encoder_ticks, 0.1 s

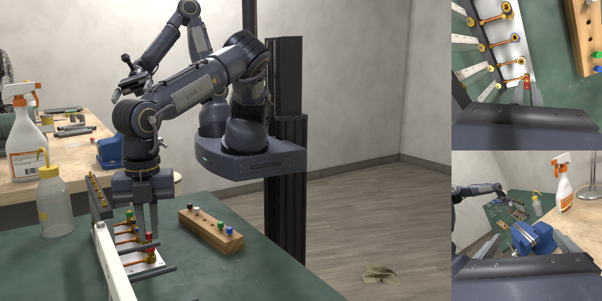R joints -10 9 -12 128 76 50 65, 402 -44 276, 33 88 -34, 86 -42 -27, 110. L joints 59 47 34 58 -42 72 51, 452 613 76, -1 0 -100, -98 22 1, 13. Torso joints 501. Camera 524 1306 411, -31 -92 -25, -94 33 -4
1934,2153,1914,3499,2912,2617,2788,110,2719,2579,2430,2704,1566,2868,2626,13,501

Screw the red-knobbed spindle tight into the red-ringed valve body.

1934,2153,1913,3499,2912,2617,2788,110,2735,2591,2471,2701,1533,2884,2325,9,501
